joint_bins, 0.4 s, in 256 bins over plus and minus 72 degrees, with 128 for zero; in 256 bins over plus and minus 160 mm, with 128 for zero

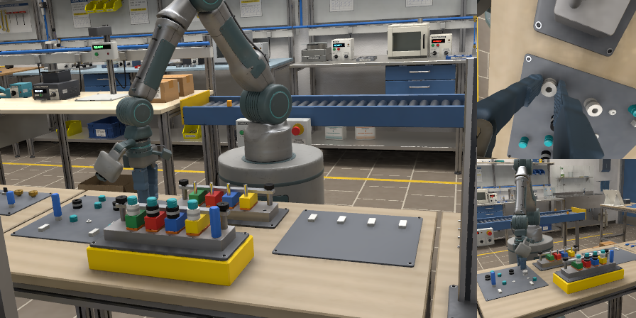R joints 38 28 119 0 34 61, 394 -287 17, -1 0 -100, 99 -15 -1, 25. Torso joints 115. Base. Camera 1765 273 496, -95 -20 -25, -19 98 -6

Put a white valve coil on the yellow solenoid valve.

128 126 128 128 130 128 47 128 128 128 128
